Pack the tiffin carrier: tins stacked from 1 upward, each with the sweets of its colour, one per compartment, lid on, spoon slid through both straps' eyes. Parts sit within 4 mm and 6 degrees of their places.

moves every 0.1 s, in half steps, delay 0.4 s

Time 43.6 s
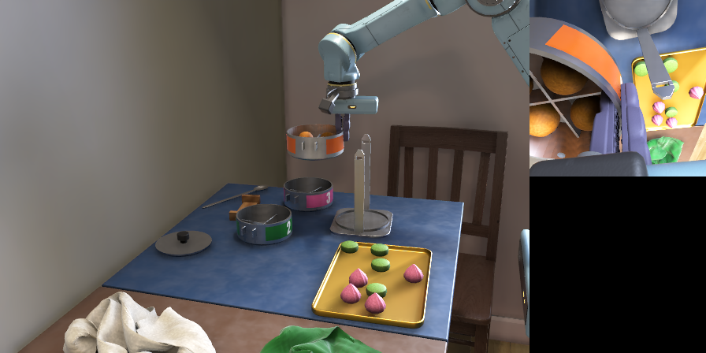C519 R540589569500600501596501474003e604509528

R518488507
R517488506
R517488506
R518488504
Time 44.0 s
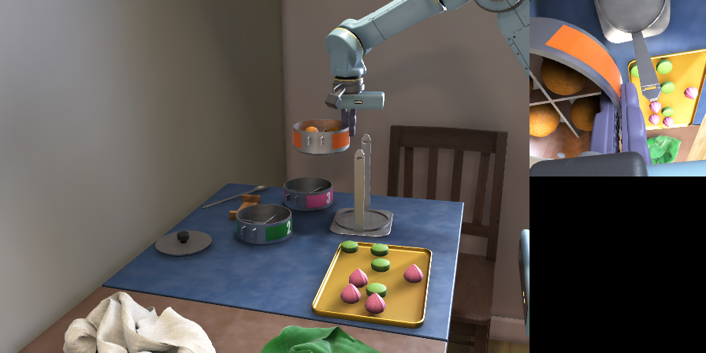C519 R544587571499600501596501473003e607507528

R518488504
R518490504
R518490504
R520490503
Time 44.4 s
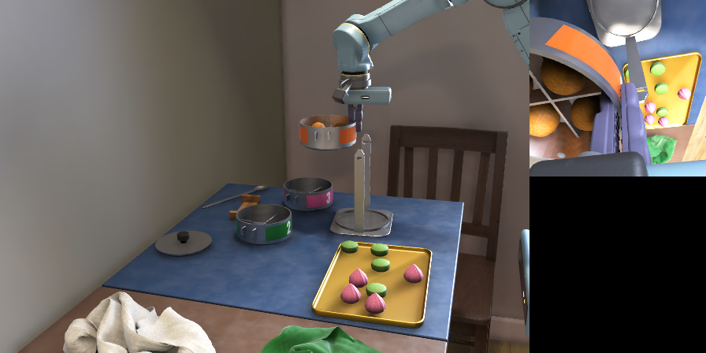C519 R548585572500600500596500473003e611506528

R518490501
R518490501
R520490503
R521492501
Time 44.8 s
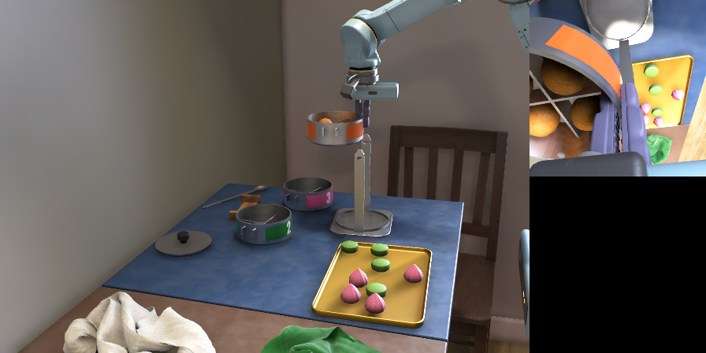C519 R552583573500600500596500473003e614504528

R520494500
R518494498
R520494497
R521494498
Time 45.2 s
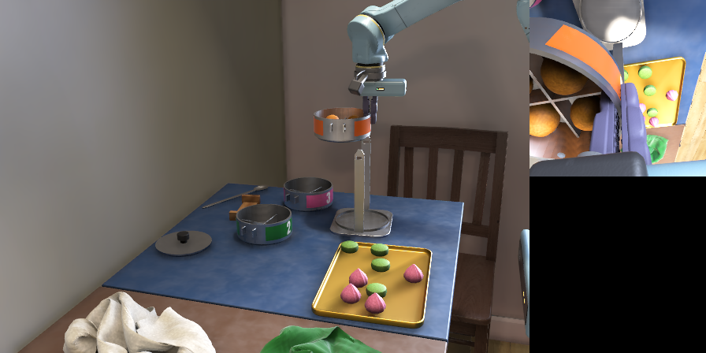C519 R556581574500600501596500473003e618502527

R521496498
R520498497
R520500494
R517502494
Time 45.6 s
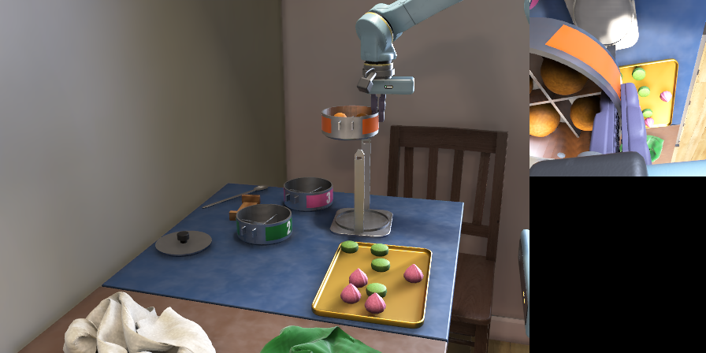C519 R561580573500600500596500473003e621501526

R513508496
R508510497
R504506499
hold
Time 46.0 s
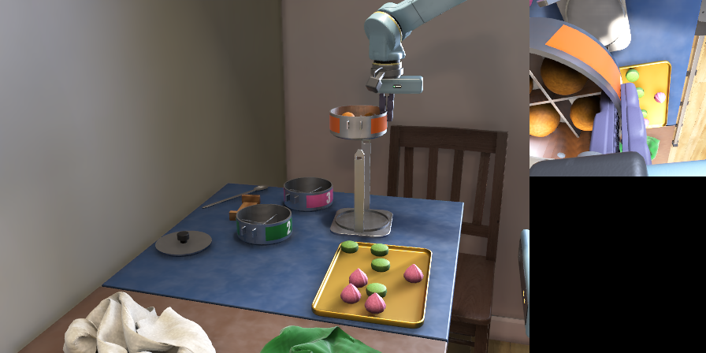C519 R565580573500600500596500473003e625499525

hold
R500506500501500501500
R500514500
R500520500
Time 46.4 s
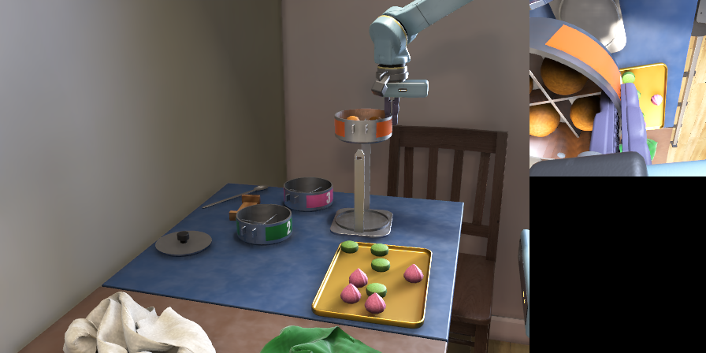C519 R568582572500600500596500473003e626499525

R500520500
R500520500
R500518500
R500520500
